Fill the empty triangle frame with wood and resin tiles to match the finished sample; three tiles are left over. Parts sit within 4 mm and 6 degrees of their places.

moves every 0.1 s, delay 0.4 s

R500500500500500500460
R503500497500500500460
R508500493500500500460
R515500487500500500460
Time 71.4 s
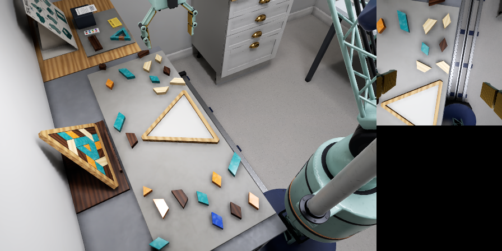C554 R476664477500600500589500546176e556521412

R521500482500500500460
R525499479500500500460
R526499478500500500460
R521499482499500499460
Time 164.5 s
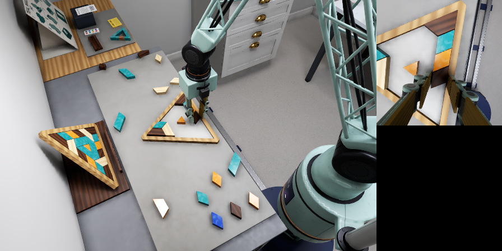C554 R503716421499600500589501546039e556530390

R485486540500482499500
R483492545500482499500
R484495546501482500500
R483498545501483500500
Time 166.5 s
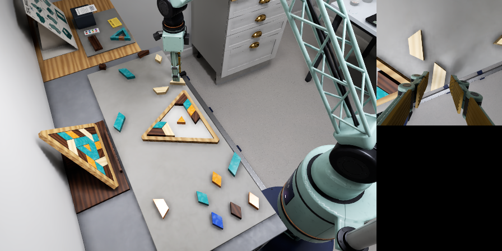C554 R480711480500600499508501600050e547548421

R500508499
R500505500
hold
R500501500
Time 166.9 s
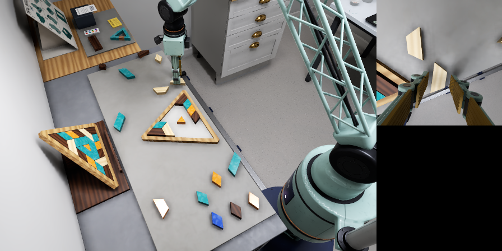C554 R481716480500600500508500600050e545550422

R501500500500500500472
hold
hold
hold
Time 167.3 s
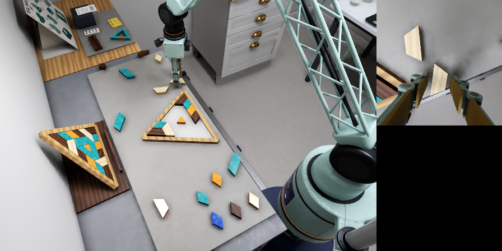C554 R481718479500600500508500600050e544551423

hold
hold
hold
hold
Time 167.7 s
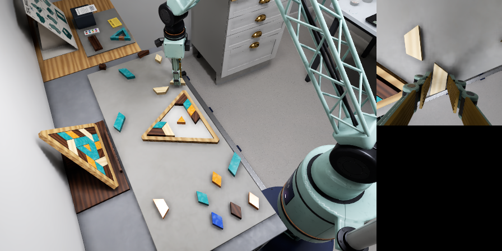C554 R481718479500600500508500600033e544551423

R500494500
R500486499
R500478491
R500475482500499500500
R501477468
R501483456
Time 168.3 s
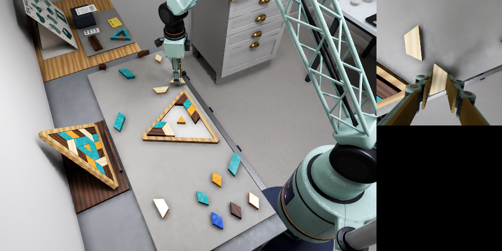C554 R481717479500600500508500600032e545550422

R501489450499499499500
R501493449
R501499449498499499500
R502503450498499499500
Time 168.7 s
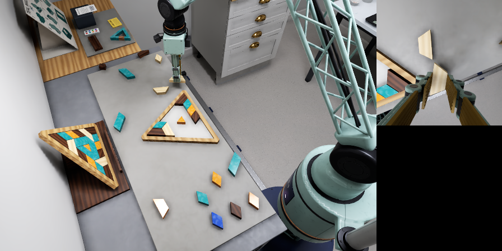C554 R481707469499600501507499600032e549541411

R501508458498499500500
R501511468498499500500
R500513483
R501511493
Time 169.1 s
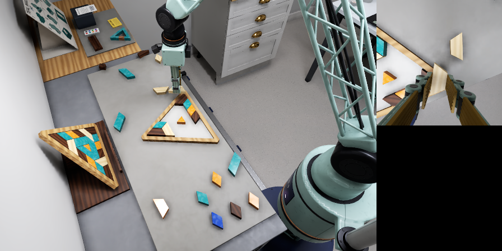C554 R482705447500600502506498600032e551535399

hold
hold
hold
hold
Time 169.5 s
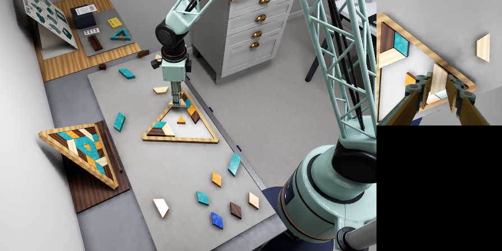C554 R482709436500600501505499600032e548535396

R499501500
R499502500
R500504500
R500505500
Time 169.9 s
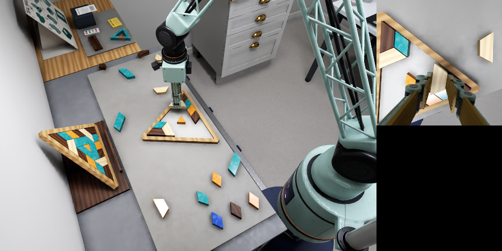C554 R483710436500600500505500600032e548536396

R500505500
R500505500
R500504500
R500505500
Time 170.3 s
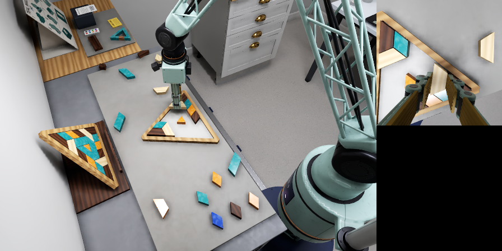C554 R482712436500600500505500600032e547536397

R501504500
R500504501
R500502502
R500501502
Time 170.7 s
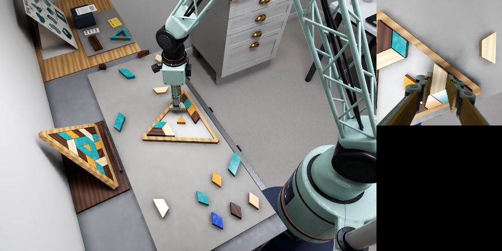C554 R482713436500600500505500600032e546537397

R501500501500500500510
R500500500500500500505
R500500500
hold
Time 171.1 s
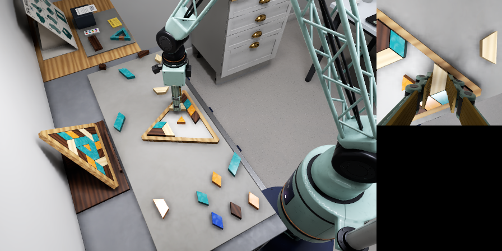C554 R482715436500600500505500600032e546538398

hold
hold
hold
hold
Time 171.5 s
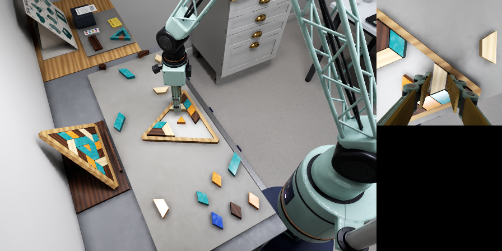C554 R482715436500600500505500600037e546538398

R500494500
R498487501500500500512
R490481504499502499500
R478481507497504498500
R465484512496505497500
R456489516497505497500
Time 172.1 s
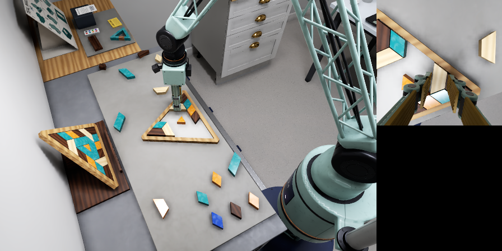C554 R482712437500600500505500600037e547537397

R451494517497504497500
R450497516497504498500
R450499517497505498500
R450500517498505498500
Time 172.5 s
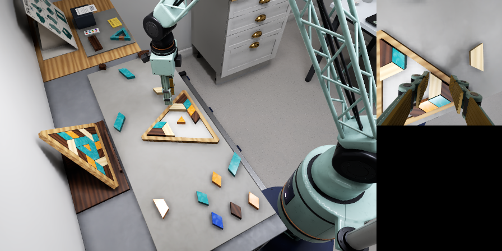C554 R472705440503600496511503599049e544539398

R449501517498505499500
R449501516498505499500
R450502517498505499500
R451503517498504499500
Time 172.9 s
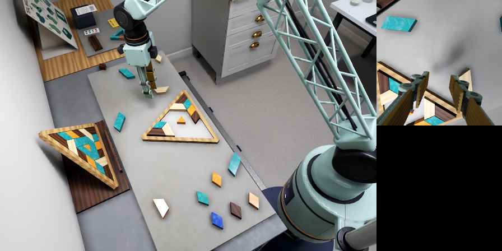C554 R448703448509599491519507598049e527555406

R452504517498504499500
R454505516498505499500
R459506513499505499500
R465507511499504499500
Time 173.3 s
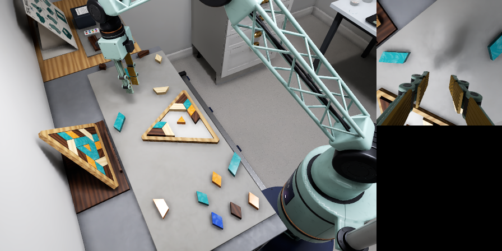C554 R427703455512598487525510596049e512575413

R475506508498504499500
R485506505
R493503502499502501500
R497502500500501501500
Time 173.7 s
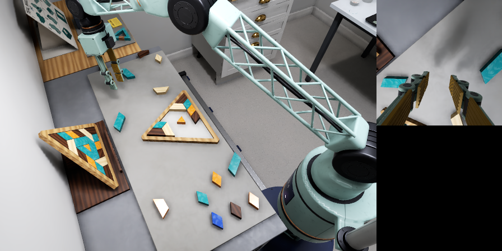C554 R409704461515597483532511594049e498599419

hold
hold
hold
B504496500
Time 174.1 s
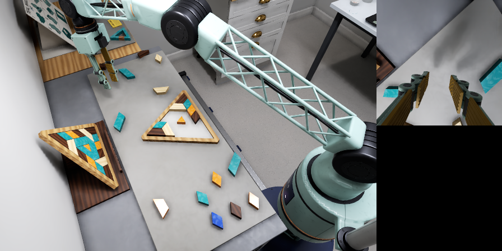C554 R405706462515597481535512593049e495608421

B512488500
B522477500
B531468500
B538462501
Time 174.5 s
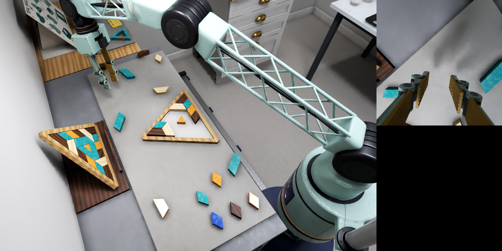C554 R405706462515597481535512593049e495607422

B542458501
B544456501
B543457500
B539460500
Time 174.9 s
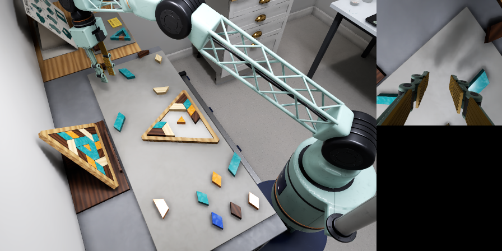C554 R397706478514597482535512593049e487606437

B533466501
B526474501
B516484500
B506493500
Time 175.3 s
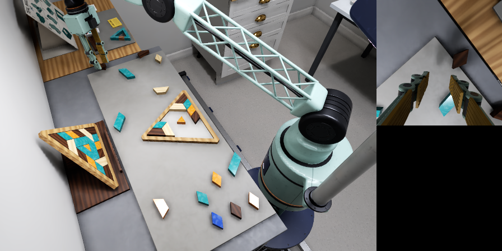C554 R385706501515597481535513593049e475607460

hold
hold
hold
hold
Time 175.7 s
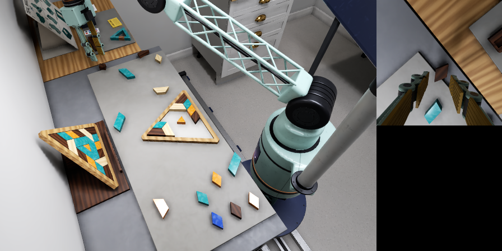C554 R380706511515597481535513593049e470608470

hold
R502508500
R504517499
R505522499501500501500
